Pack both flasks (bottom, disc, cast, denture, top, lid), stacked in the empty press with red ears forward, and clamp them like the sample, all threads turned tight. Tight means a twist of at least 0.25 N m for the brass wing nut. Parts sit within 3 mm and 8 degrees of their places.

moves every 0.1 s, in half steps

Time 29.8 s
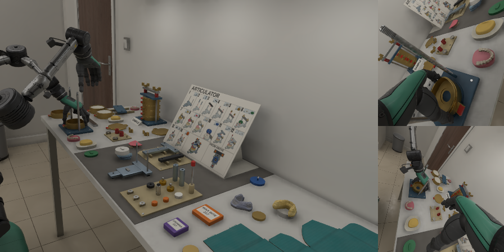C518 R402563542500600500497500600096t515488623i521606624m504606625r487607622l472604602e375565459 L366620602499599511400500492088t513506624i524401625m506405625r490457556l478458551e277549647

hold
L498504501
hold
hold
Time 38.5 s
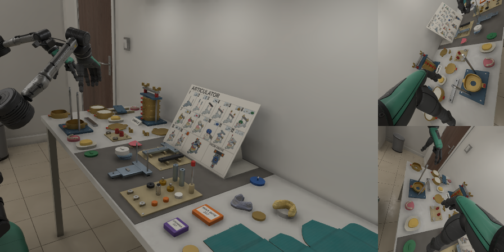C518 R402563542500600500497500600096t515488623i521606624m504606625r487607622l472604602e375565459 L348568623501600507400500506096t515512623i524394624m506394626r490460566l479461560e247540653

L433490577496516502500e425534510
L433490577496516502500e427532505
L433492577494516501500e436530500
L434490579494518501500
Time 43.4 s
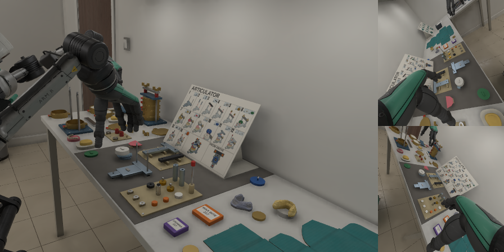C518 R462563410500600500531500595096t515488623i521606624m504606625r487607622l472604602e408565341 L422564548501600500421501562096t515512623i524394624m506394626r490460566l479461560e330553575

hold
Rm500498500
Ri498500500m500481499r500489501l500498501
Ri496500500m500456485r500458494l502476507
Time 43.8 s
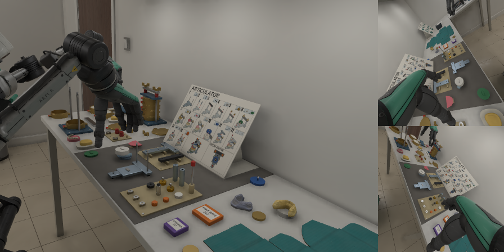C518 R462563410500600500531500595096t515488623i520606624m504594625r487600622l472602603e408565341 L422564548501600499421501562096t515512623i524394624m506394626r490460566l479461560e330553575

Ri495500500m502445462r502437467l506446496
Rm502459456r503449447l507439468
Ri498500500m502482469r502476457l504463454
Rl502489463
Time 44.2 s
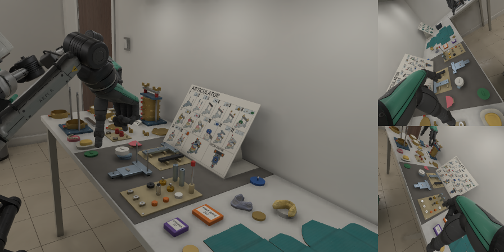C518 R462563410500600500531500595071t515488623i516605624m506544580r490539572l478538569e408565341 L422564548501600499421501562096t515512623i524394624m506394626r490460566l479461560e330553575

Rm500499494l500500484
Ri500499500m500500495r500501495l501500495
R504504498500504500500t500506501i500494501l500500498
R512514497500512500500t500511501i500489501
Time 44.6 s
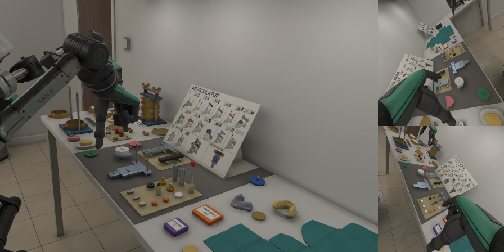C518 R462564410500600500533500595066t515491624i516601625m506544574r490540567l479539560e408565341 L422564548501600499421501562096t515512623i524394624m506394626r490460566l479461560e330553575

R522528494498522501500t500512501i500486498
R531538491497530499500t500511499i500486492
R538544490499536498500t500511494i500486485
R539548490499538498500t500513485i499495492
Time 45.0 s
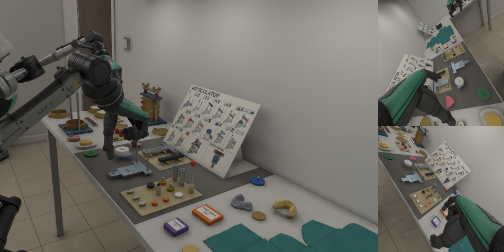C518 R469572408500600499553501585040t515507621i516581614m506544574r490540567l478539560e406566339 L422564548501600499421501562096t515512623i524394624m506394626r490460566l479461560e330553575

R539546488497538499500t500510485i500497493
R539546488497538499500t500506495i500497497r500500499
R538546490499538498500t500507503i502488493m500500498r500500497l501500498
R538548490499538498500t500500498i500499498m501500500r500500499l501500500
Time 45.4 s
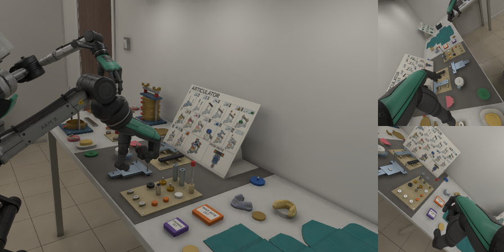C518 R476581406500600497572502569029t515516613i516576609m506544574r490540566l479539559e404568338 L422564548501600499421501562096t515512623i524394624m506394626r490460566l479461560e330553575

R539548490497538499500t500503496i500499501m500500499l500500499
R539546490497536499500t500497495i499506501m500500501r500500501l500500501
R539546490497536499500
R539548490497538499500
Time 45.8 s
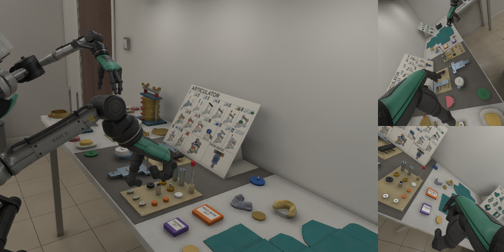C518 R486593403499600495590503544030t516516608i516579609m506544574r490540566l479539559e405570339 L422564548501600499421501562096t515512623i524394624m506394626r490460566l479461560e330553575

R539546490497538499500
R538546490497538499500
R537548489497538499500
R539548488496538497500
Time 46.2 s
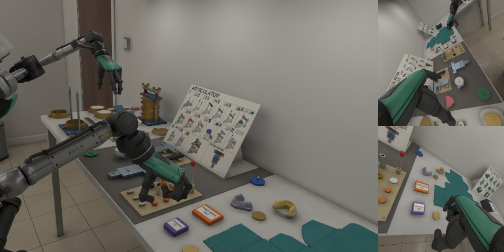C518 R494603401498600494598503517031t516515608i516579608m506544574r490540566l479539560e409573343 L422564548501600500421501562096t515512623i524394624m506394626r490460566l479461560e330553575

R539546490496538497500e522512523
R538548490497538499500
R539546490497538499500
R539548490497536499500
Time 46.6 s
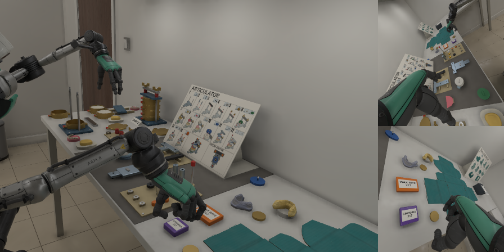C518 R503613399497600493599502489031t516515608i516579608m506544574r490540566l479539560e414577349 L422564548501600500421501562096t515512623i524394624m506394626r490460566l479461560e330553575

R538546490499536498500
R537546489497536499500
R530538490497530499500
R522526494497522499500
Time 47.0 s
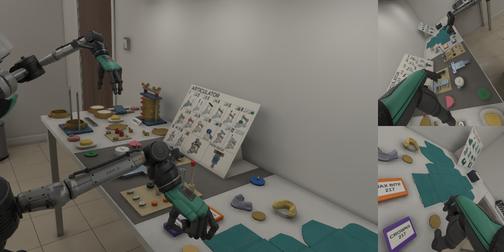C518 R509621397496600492595502468031t516515608i516579608m506544574r490540566l479539560e420581356 L422564548501600500421501562096t515512623i524394624m506394626r490460566l479461560e330553575

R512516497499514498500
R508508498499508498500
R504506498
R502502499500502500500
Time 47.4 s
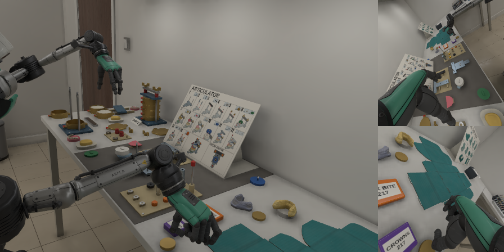C518 R511624396496600492592501461031t516515608i516579608m506544574r490540566l479539560e421582359 L422564548501600500421501562096t515512623i524394624m506394626r490460566l479461560e330553575

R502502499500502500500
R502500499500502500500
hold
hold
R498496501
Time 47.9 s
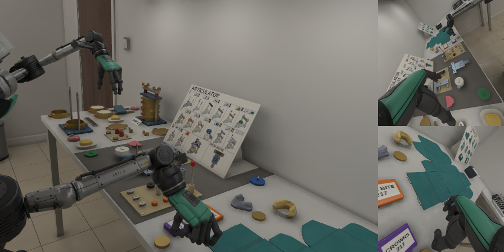C518 R511624396496600492592501460031t516515608i516579608m506544574r490540566l479539560e421582359 L422564548501600499421501562096t515512623i524394624m506394626r490460566l479461560e330553575

R495480503500502500500
R484464503500506500500
R455454513500514500500
R426460523500522500500e491488482
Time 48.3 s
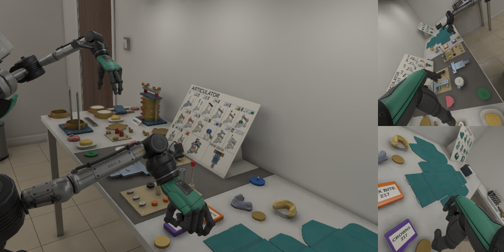C518 R505617398496600493588501453031t516515608i516579608m506544574r490540566l479539560e421580358 L422564548501600499421501562096t515512623i524394624m506394626r490460566l479461560e330553575

R419492526500524500500e489496483
R428524522498522501500
R454542516499514503500
R481540507
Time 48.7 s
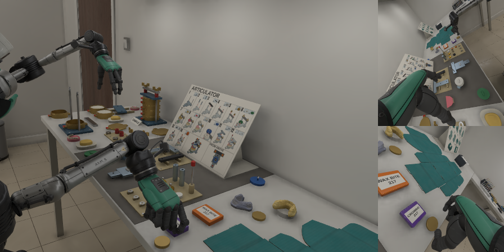C518 R493622402495600493582500442031t516515608i516579608m506544574r490540566l479539560e419581355 L422564548501600499421501562096t515512623i524394624m506394626r490460566l479461560e330553575

R496530502501502502500
R499520498
R498512501
R498506501
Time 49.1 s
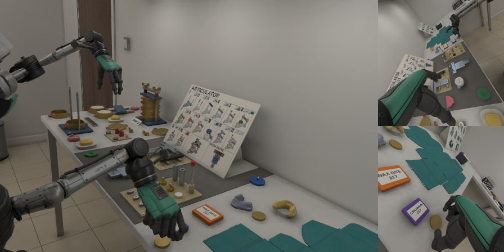C518 R492626402494600493581501442031t516515608i516579608m506544574r490540566l479539560e418583355 L422564548501600499421501562096t515512623i524394624m506394626r490460566l479461560e330553575

R500504500
hold
hold
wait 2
R498508501499500498500
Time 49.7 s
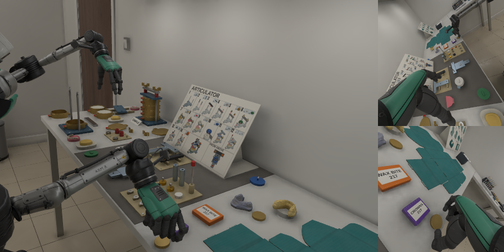C518 R492626402494600493581501442031t516515608i516579608m506544574r490540566l479539560e418583355 L422564548501600499421501562096t515512623i524394624m506394626r490460566l479461560e330553575

R496516502501500497500
R496520502
R500520500
R500516500
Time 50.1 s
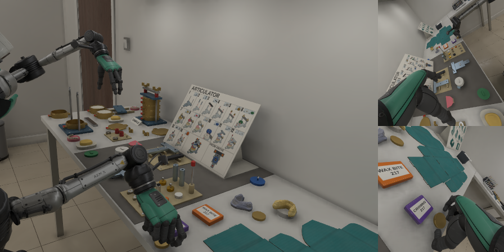C518 R492630402495600494581500442031t516515608i516579608m506544574r490540566l479539560e417585355 L422564548501600499421501562096t515512623i524394624m506394626r490460566l479461560e330553575

R500512500
R500508500501500497500
hold
R500502500
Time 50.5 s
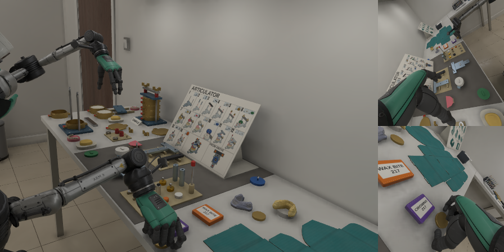C518 R492632402497600494581499442031t516515608i516579608m506544574r490540566l479539560e417585355 L422564548501600499421501562096t515512623i524394624m506394626r490460566l479461560e330553575

hold
hold
Rt501504499i501495500
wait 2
Rt500504499i500495499
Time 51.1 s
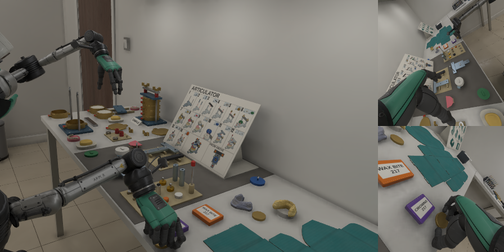C518 R492632402497600494581499442026t516519607i516575608m506544574r490540566l479539560e417585355 L422564548501600499421501562096t515512623i524394624m506394626r490460566l479461560e330553575

Rt500504500i500495500
Ri500495500
Rt500498500i500499500
Rt500501499i500498499m500500499r500500499l500500499
Rt500503498i500496498m500500497r500500497l501500497
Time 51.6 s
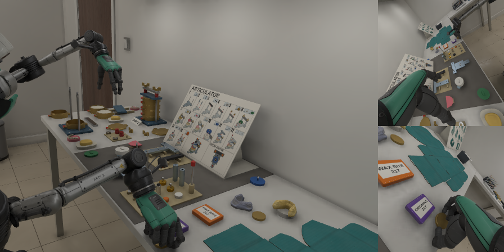C518 R492632402497600494581499442023t516520607i517571608m506544574r490540566l479539559e417585355 L422564548501600499421501562096t515512623i524394624m506394626r490460566l479461560e330553575

hold
Rt501505499i501495499m500500497r500500497l501501497
Rm500500497r500500497l501501497
Rt500504499m500500497
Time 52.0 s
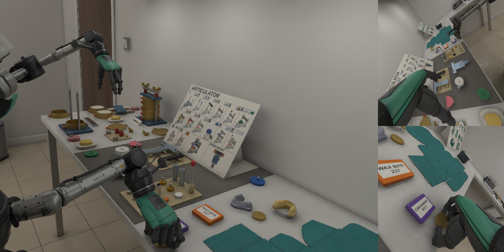C518 R492632402497600494581499442021t517521606i517571608m506544570r490540562l479540555e417585355 L422564548501600499421501562096t515512623i524394624m506394626r490460566l479461560e330553575

Rm500500497r500500497l500500498
hold
R500496500m500500497r500501497l500500498
R500488500
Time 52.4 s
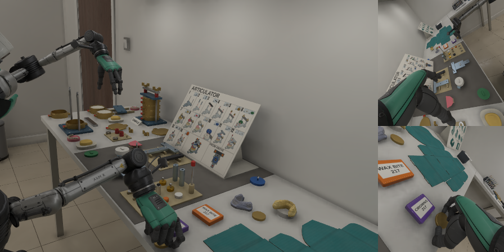C518 R492632402497600494581499442021t517521607i517571608m506544566r490540558l479540553e417585355 L422564548501600499421501562096t515512623i524394624m506394626r490460566l479461560e330553575

R497476504500496500500m500500497l500501498
R495464509500490500500
R491450518500482500500m500501498r500501499
R485438529498472501500
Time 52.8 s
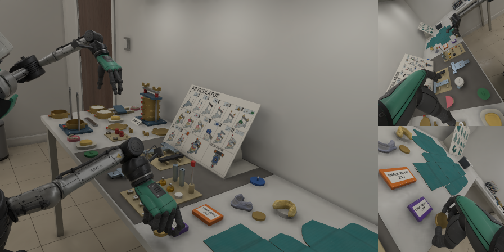C518 R491623405497600494587499450022t517521607i517571608m506544563r490541557l478541551e417583354 L422564548501600499421501562096t515512623i524394624m506394626r490460566l479461560e330553575

R484432535498466501500e501474493
R483436537500462500500r499501499l500501499
R483438537500462500500
R483442537500462500500
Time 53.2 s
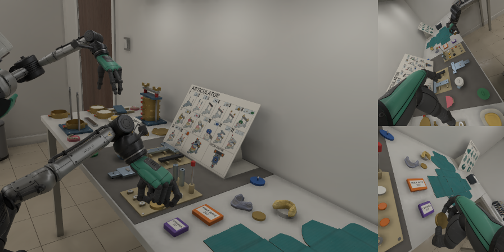C518 R487610413499600492597499475022t517521607i517571608m506545563r490542556l478542551e417579353 L422564548501600499421501562096t515512623i524394624m506394626r490460566l479461560e330553575

R484444539500462500500
R483444537500462500500
R483444537500462500500
R483442537500464500500
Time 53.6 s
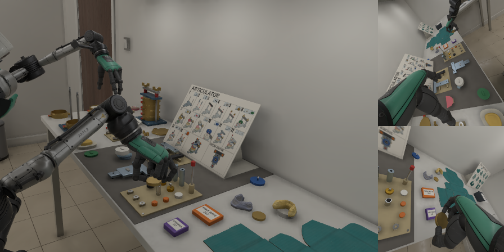C518 R484598421501600492600499503022t517521607i517571608m506545563r490542556l478542551e418576353 L422564548501600499421501562096t515512623i524394624m506394626r490460566l479461560e330553575

R483444537500464500500
R483444537500462500500
R483444537500462500500e511480508
R483442537500462500500
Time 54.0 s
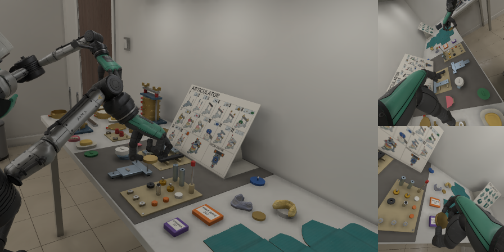C518 R481587429503600492595499530022t517521607i517571608m506545563r490542556l478542551e420573355 L422564548501600500421501562096t515512623i524394624m506394626r490460566l479461560e330553575

R483444537500462500500
R484444537500464500500
R484444535500464500500
R482444536500462500500
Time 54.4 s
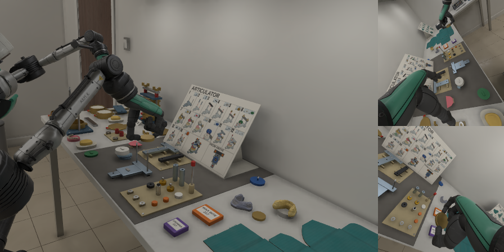C518 R478576436505600492585500552022t517521607i517571608m506545563r490542556l478542551e424569359 L422564548501600500421501562096t515512623i524394624m506394626r490460566l479461560e330553575

R484450535502466499500
R489460528500474500500
R491470518500482500500
R495480512501488502500
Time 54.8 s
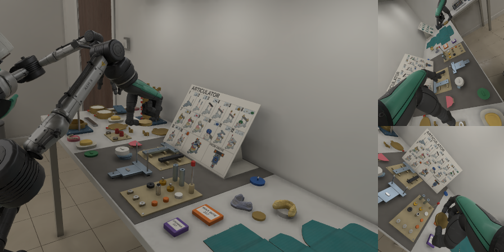C518 R475567442506600494572500569022t517521607i517571608m506545563r490542556l478542551e426566364 L422564548501600499421501562096t515512623i524394624m506394626r490460566l479461560e330553575

R496490506501492502500
hold
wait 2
B500501501
B498506503
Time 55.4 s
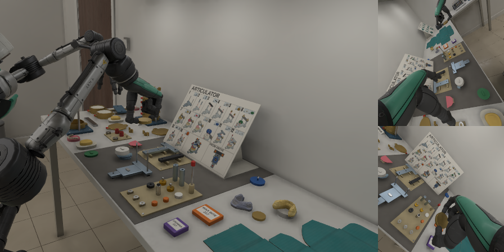C518 R475566443506600494570500571022t517521607i517571608m506545563r490542556l478542551e427566365 L422564548501600500421501562096t515512623i524394624m506394626r490460566l479461560e330553575

R498498501 B497513506
B495520510
R495496507499500498500 B493527513
B491533516
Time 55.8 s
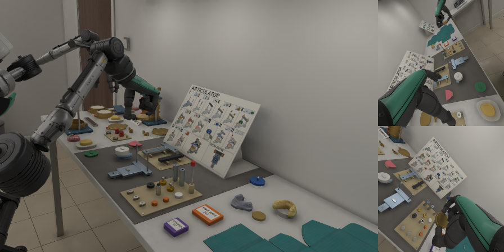C518 R471567454506600495569500573022t517521607i517571608m506545563r490542556l478542551e425566375 L415564557501600500420501560096t515512623i524394624m506394626r490460566l479461560e322553582

B490538519
B489543522
B488547524
B486551525
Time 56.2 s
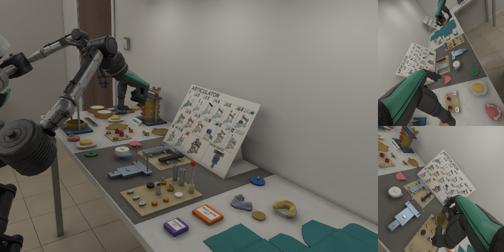C518 R461567475506600495565500576022t517521607i517571608m506545563r490542556l478542551e419566397 L400564575501600500417501555096t515512623i524394624m506394626r490460566l479461560e304553597

B485553527
B485555528
R497496499 B485556529
B485557529
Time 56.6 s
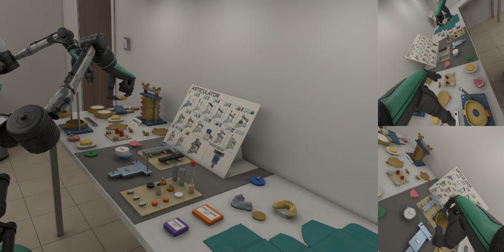C518 R443566509507600495557500582022t517521607i517571608m506545563r490542556l478542551e409566424 L373564604501600500412501547096t515512623i524394624m506394626r490460566l479461560e278553615

B485557528
B485555527
B485552526
B487549525
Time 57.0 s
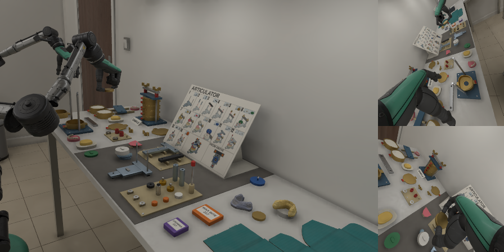C518 R423566539507600496551500586022t517521607i517571608m506545563r490542556l478542551e397566452 L346564628501600500408501540096t515512623i524394624m506394626r490460566l479461560e251553631

B488546523
B489541521
B491535518
B493529515
